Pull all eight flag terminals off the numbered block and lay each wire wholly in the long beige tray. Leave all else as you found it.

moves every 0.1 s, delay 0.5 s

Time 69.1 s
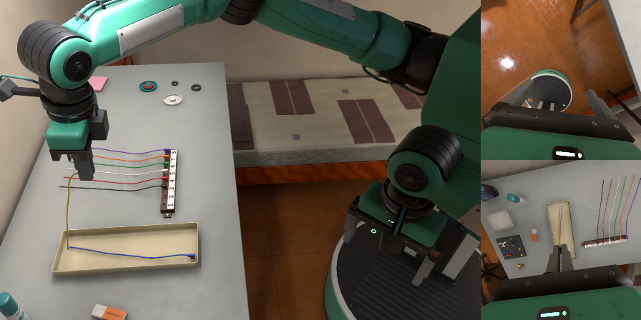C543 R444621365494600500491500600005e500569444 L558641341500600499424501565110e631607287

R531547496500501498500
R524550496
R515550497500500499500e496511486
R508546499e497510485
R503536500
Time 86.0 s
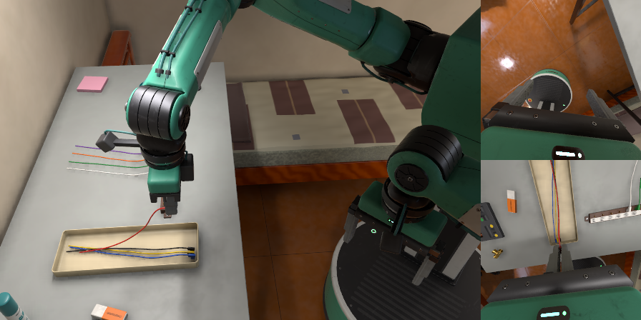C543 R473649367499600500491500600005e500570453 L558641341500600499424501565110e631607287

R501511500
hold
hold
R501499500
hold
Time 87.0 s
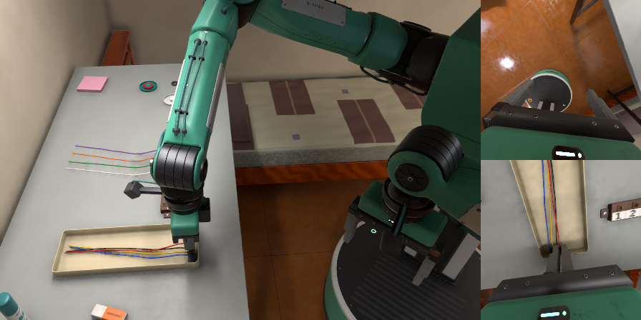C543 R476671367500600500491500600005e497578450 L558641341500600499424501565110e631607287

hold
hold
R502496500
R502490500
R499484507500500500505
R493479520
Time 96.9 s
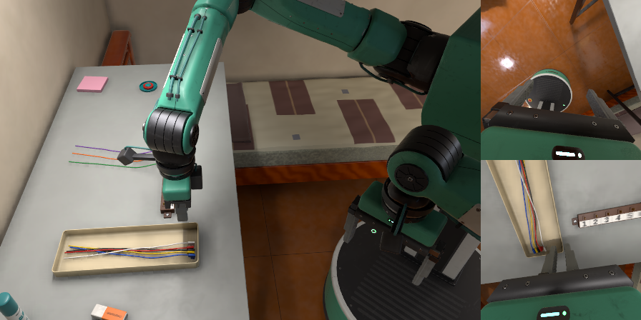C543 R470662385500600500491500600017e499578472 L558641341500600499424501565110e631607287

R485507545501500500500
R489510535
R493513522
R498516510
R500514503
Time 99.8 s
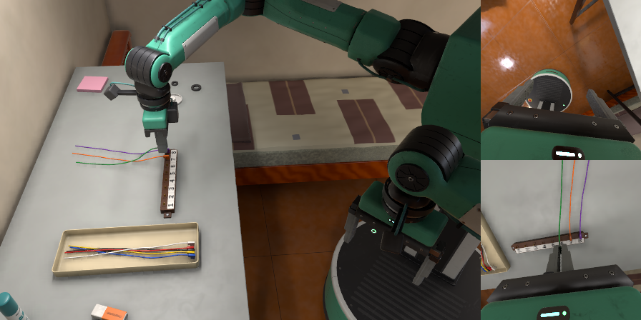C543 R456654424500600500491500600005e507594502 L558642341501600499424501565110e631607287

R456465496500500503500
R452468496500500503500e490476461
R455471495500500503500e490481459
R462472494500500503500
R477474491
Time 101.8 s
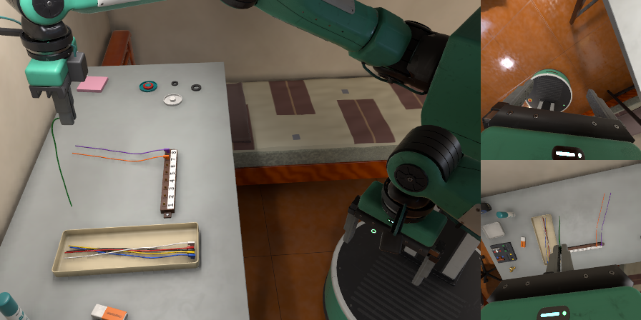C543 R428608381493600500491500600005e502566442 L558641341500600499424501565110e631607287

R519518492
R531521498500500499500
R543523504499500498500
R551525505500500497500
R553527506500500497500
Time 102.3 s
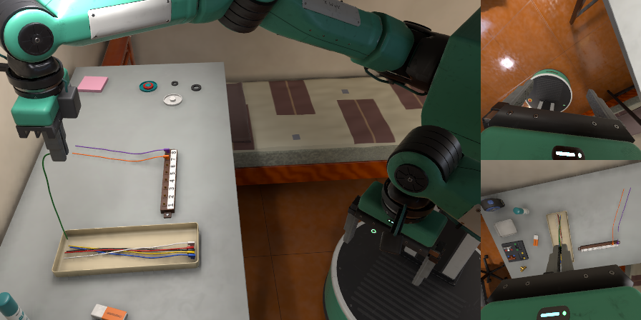C543 R430613365493600500491500600005e503569428 L558641341500600499424501565110e631607287

R551528506500500496500
R548532507
R544537508500500497500
R538542508500500497500
R532547507
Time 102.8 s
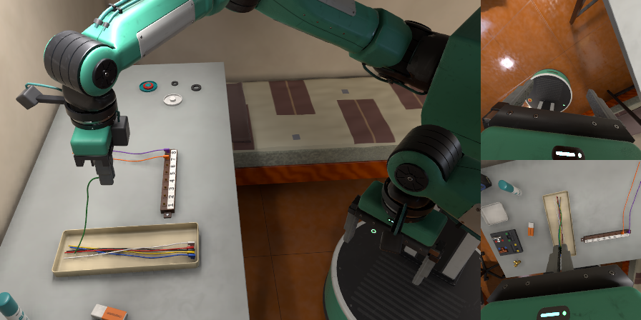C543 R451626366495600500491500600005e501566447 L558641341500600499424501565110e631607287

R523550505e492519500
R515550504500500499500
R508547503
R504539502
R502527501
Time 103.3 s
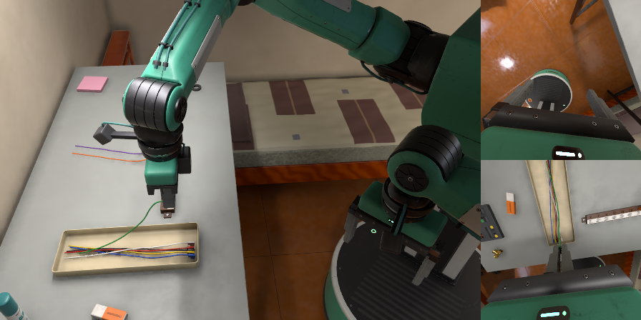C543 R472647370499600500491500600005e500569456 L558641341500600499424501565110e631607287

R501515500
R501505500
hold
hold
R501499500
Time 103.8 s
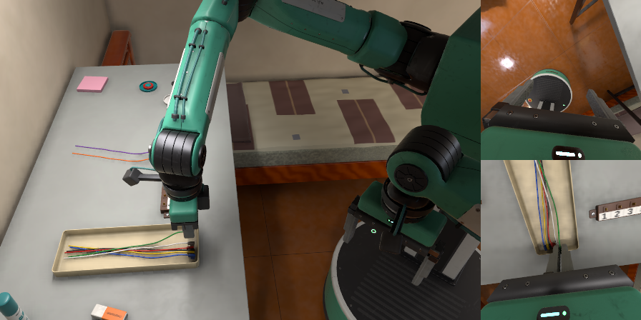C543 R476669371500600500491500600005e497577454 L558641341500600499424501565110e631607287

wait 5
R502499500500500500510
R501499500500500500507
hold
R501499501
R502496501
R502490500
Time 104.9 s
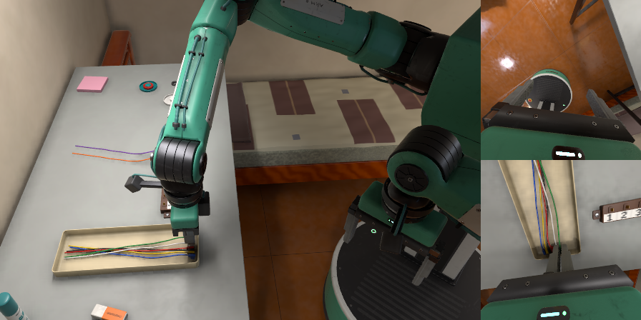C543 R476671371500600500491500600005e497578454 L558641341500600499424501565110e631607287

R498483508500500500505
R492478524e505488519
R487479540e507488533
R485484549e506499542
R483491554501500500500e505510547
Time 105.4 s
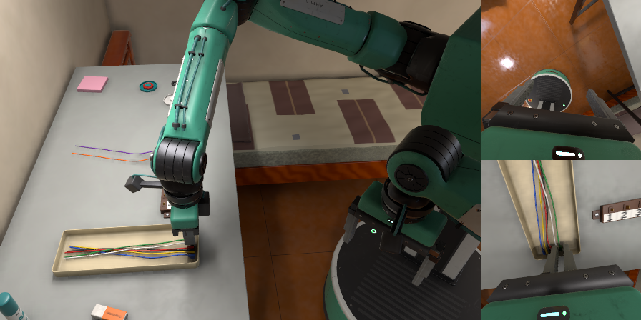C543 R476670371500600500491500600012e497577454 L558641341500600499424501565110e631607287

R482495555e506515547
R482496555e507519546
R483498555
R483500555
R482503555
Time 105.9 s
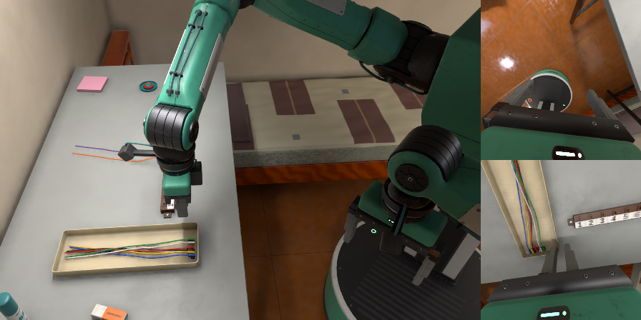C543 R470662388500600499491501600017e500576473 L558641341500600499424501565110e631607287

R484507549501500500500
R488511539
R492514526
R497516513
R500515504
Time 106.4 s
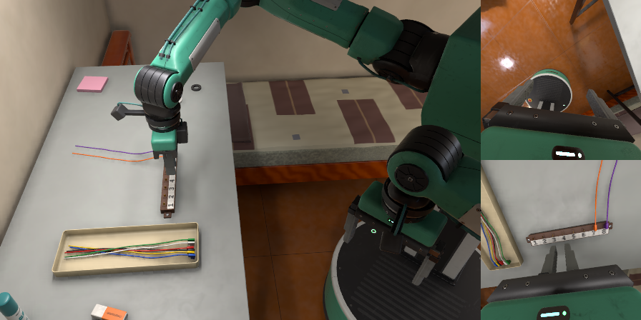C543 R460661416500600499491501600017e506589499 L558641341500600499424501565110e631607287

R501510501
R501505500
hold
hold
R501498501500500500484
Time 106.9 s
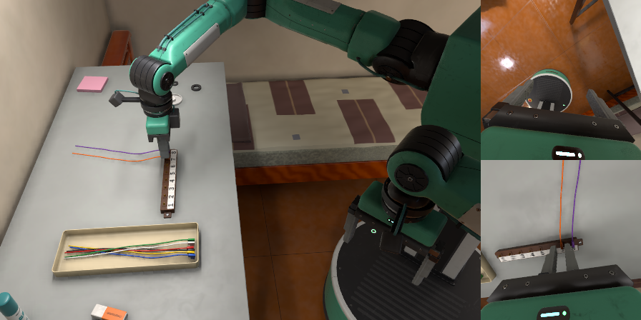C543 R455668430500600500491500600017e508598506 L558641341500600499424501565110e631607287

hold
hold
hold
hold
hold
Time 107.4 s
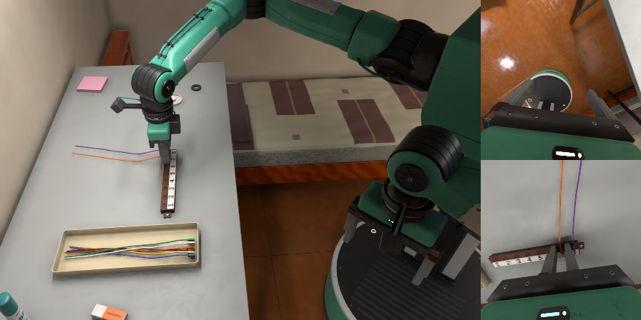C543 R455671430500600500491500600015e508597505 L558641341500600499424501565110e631607287

R502499500
R502498500
R502492500
R502486500
R502477500
R502468499
R502464499
R501471500
R499464500500500500500e500496499
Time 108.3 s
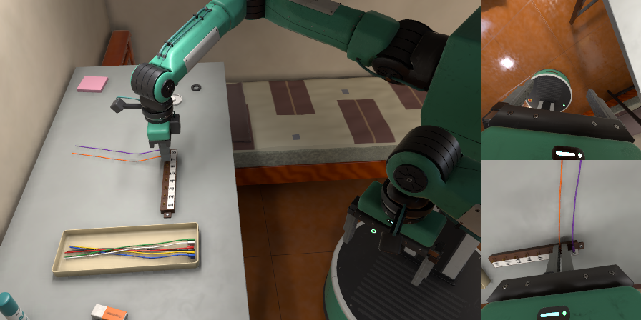C543 R455671431501600500491500600005e508598506 L557642341501600499424501565110e631607287

R499453500500500501500e500493498
R497449500500500502500e500485496
R491450499500500503500
R479455498500500503500
R466460497500500503500
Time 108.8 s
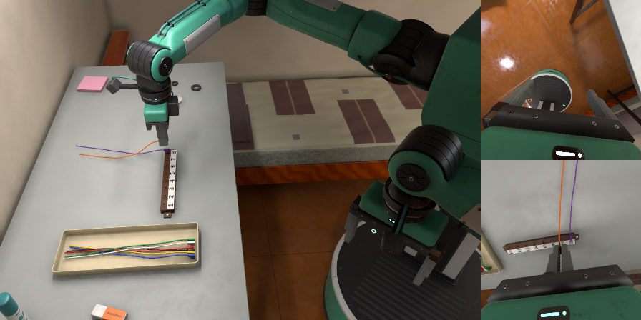C543 R455654430500600500491500600005e509596507 L558641341500600499424501565110e631607287

R457465496500500503500
R453469496500500503500
R456471495500500503500
R462472493500500503500
R477474489
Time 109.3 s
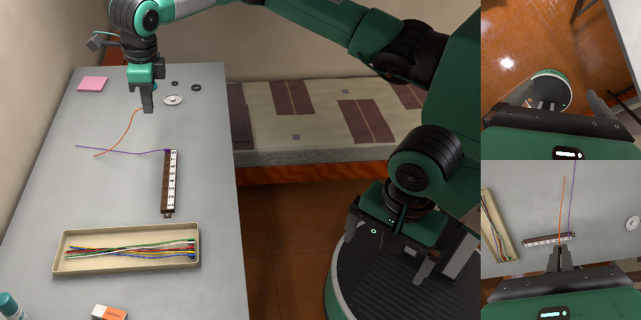C543 R446630430496600500491500600005e508584501 L558641341500600499424501565110e631607287

R490477484500500502500
R499481479
R503484474
R504487467
R505491461
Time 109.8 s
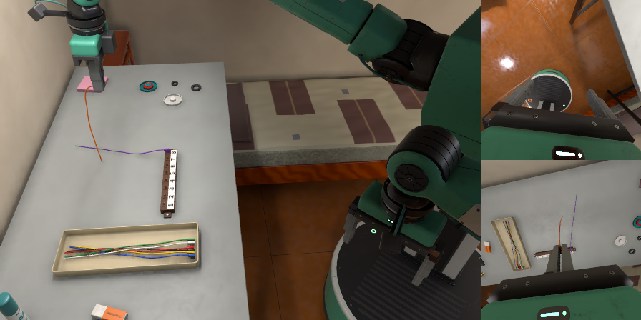C543 R425615426493600499491500600005e504570481 L558641341500600499424501565110e631607287

R505494455
R506496451
R506498448
R506499447
R507499449499500501500
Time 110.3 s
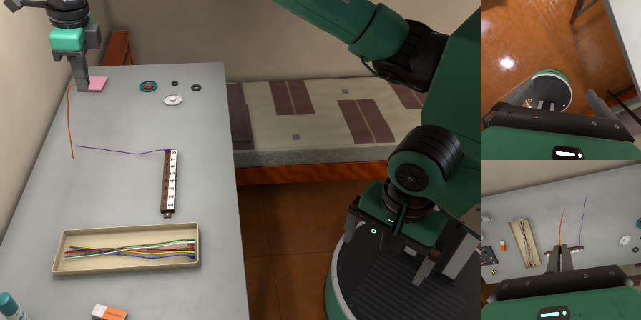C543 R425608410492600500491499600005e503565467 L558641341500600499424501565110e631607287

R507499452
R506501458
R505504465
R505508473
R506512480e496517481
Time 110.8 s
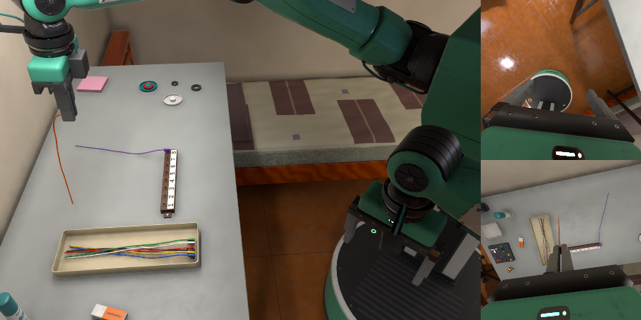C543 R427608383492600500491500600005e502564444 L558641341500600499424501565110e631607287

R514517488500500500500e494513501
R525520495500500499500
R538521501500500498500
R548523505500500497500
R552526507500500497500
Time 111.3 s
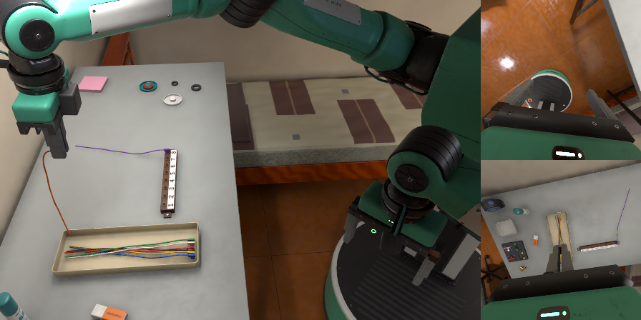C543 R429612366492600499491500600005e503569429 L558641341500600499424501565110e631607287

R551528507500500497500
R549531508500500496500
R546535509
R541540510500501497500
R535544510
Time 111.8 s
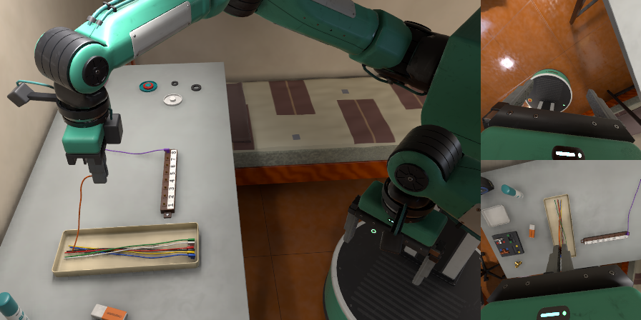C543 R449624366494600500491500600005e501567445 L558641341500600499424501565110e631607287

R527548509500500498500
R519550508e492519501
R511548505e494514493
R505544502e497506486
R502533501
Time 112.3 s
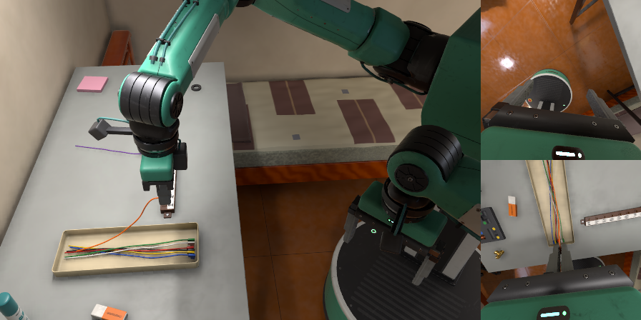C543 R471644370498600500492500600005e500570457 L558641341500600499424501565110e631607287

R501522501
R501510501
hold
hold
hold
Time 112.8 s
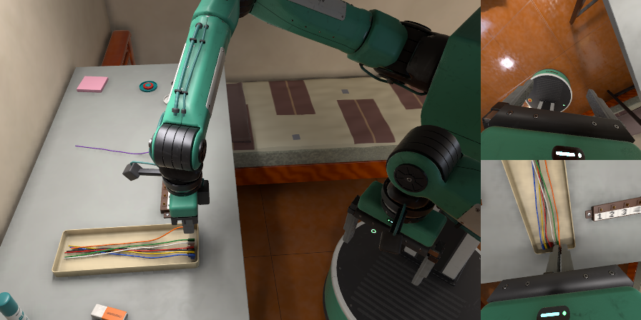C543 R476668372500600500492500600005e497575455 L558641341500600499424501565110e631607287

hold
R501498500500500500510
R501499500501500500507
hold
R501499500500500500500
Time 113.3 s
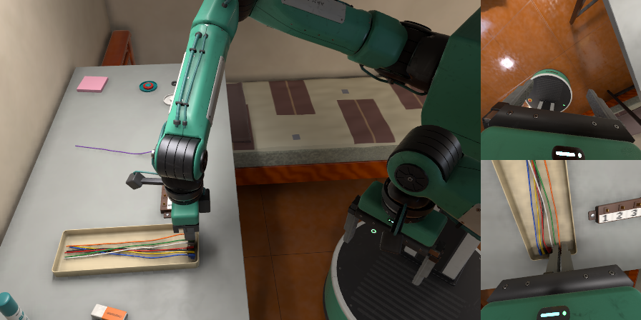C543 R476671373500600500492500600005e497576455 L558641341500600499424501565110e631607287

R501495500
R501490500
R499484508500500500504
R495480522
R490480536
R487485544
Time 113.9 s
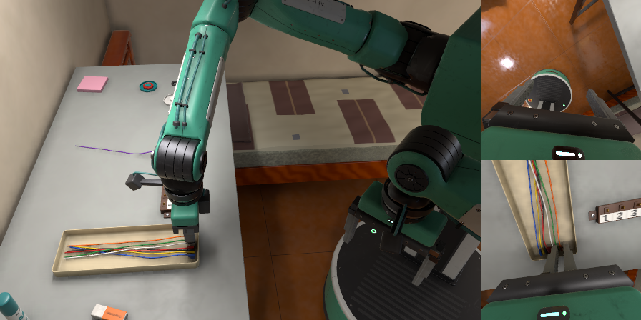C543 R476671372500600500492500600012e497576454 L558641341500600499424501565110e631607287

R485490548
R485493550
R485495550
R485497551e508523542
R486498550e509526540
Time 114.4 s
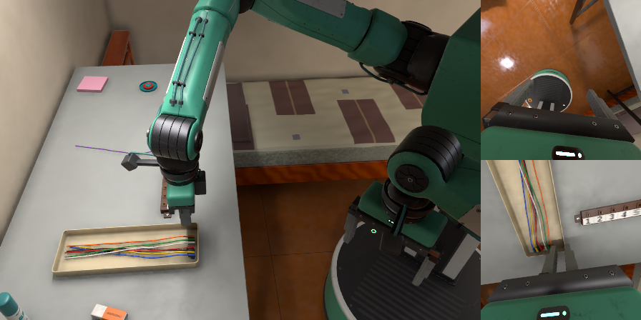C543 R473663383500600500491500600016e499575469 L558641341500600499424501565110e631607287

R485500550501500500500e510528537
R485501549
R486504550
R488507544501500500500
R490510535
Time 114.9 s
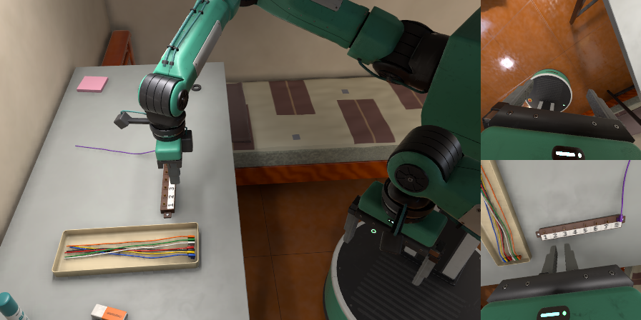C543 R464661409500600499491501600016e504586493 L558641341500600499424501565110e631608287

R494513522
R498516510
R500514503
R501509501
R501505501
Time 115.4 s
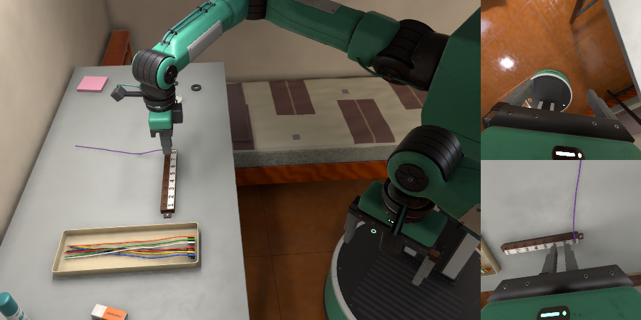C543 R456663433500600499491501600016e510604510 L558641341500600499424501565110e631607287

hold
hold
R502498500500500500485
hold
hold
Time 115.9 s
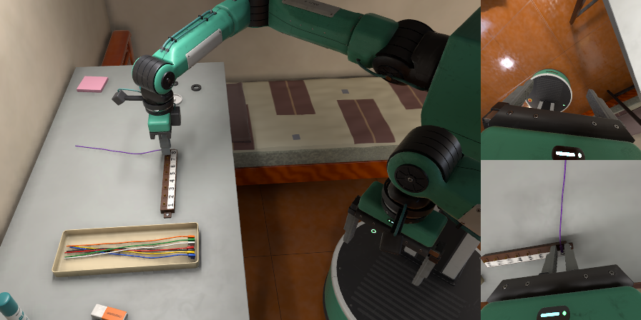C543 R455670436500600500491500600016e511606511 L558641341500600499424501565110e631607287

hold
hold
hold
hold
hold
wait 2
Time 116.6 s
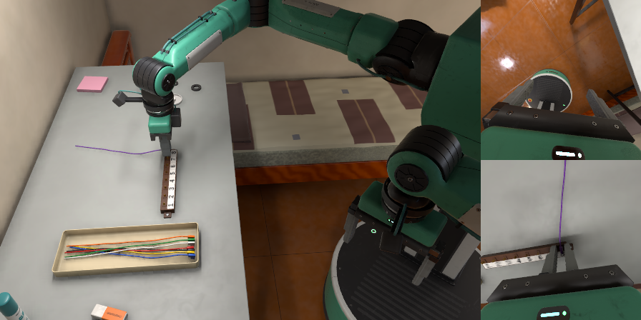C543 R455671437500600500491500600005e511606511 L558641341500600499424501565110e631607287

R501492500
R501485499
R501477499
R501468499
R502466499
R501471500
R500463500500500500500
R500452500500500501500
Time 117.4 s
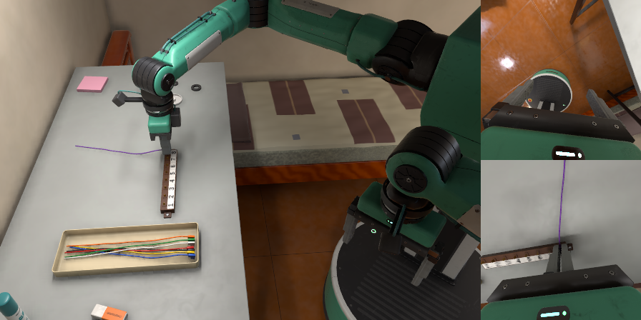C543 R455670437501600501491499600005e511606511 L557642341501600499424501565110e631607287

R497448500500500502500
R491450499500500503500e496477491
R478456498500500503500
R465460497500500503500
R456465496500500503500
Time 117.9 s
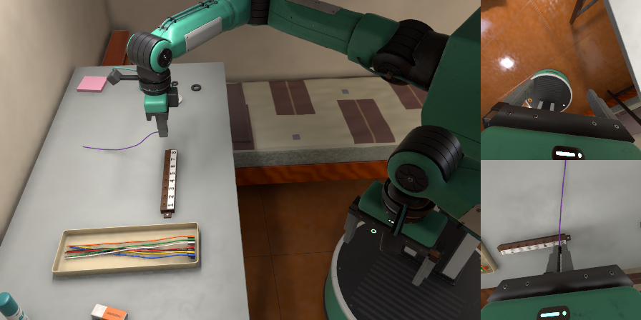C543 R454651436500600500491500600005e511603511 L558642341501600499424501565110e631607287

R453469496500500503500
R456471494500500503500
R463472490500500503500
R477474485
R490477480500500502500
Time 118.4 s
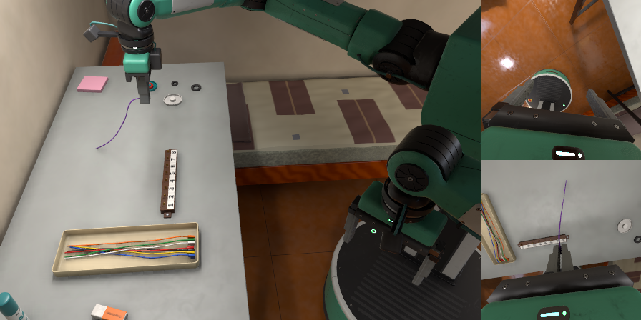C543 R443628435495600500491500600005e508586501 L558641341500600499424501565110e631607287

R499480475
R503484471
R505488464
R505491458
R506494452
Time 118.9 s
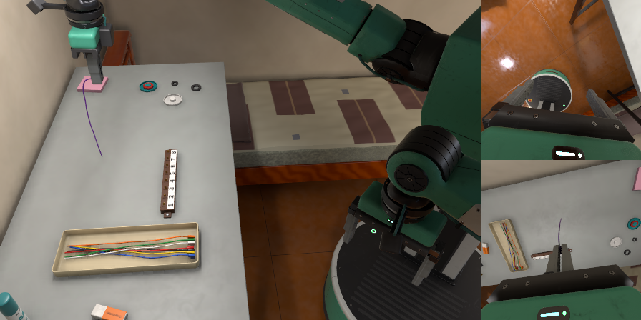C543 R424614430493600500491500600005e504571482 L558641341500600499424501565110e631607287

R506496449
R507498446
R507498446499500501500
R507498447
R506499450
